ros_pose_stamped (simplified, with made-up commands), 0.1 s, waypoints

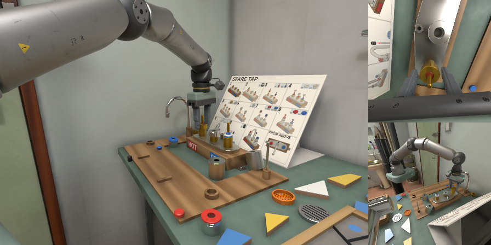R 740 36 99, 0 0 -100, -98 19 0, 45. Base. Camera 76 -345 285, 80 56 -23, 56 -82 -4
pose: {position: {x: 0.7400, y: 0.0360, z: 0.0991}, orientation: {x: 0.637, y: -0.771, z: -0.001, w: 0.000}}
gripper: {position: 0.0452}
base: {forward: 0.0000, left: 0.0000, turn_left: 0.000}

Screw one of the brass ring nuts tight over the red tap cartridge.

pose: {position: {x: 0.7400, y: 0.0355, z: 0.0984}, orientation: {x: 0.845, y: -0.534, z: -0.001, w: 0.001}}
base: {forward: -0.0003, left: -0.0004, turn_left: 0.000}
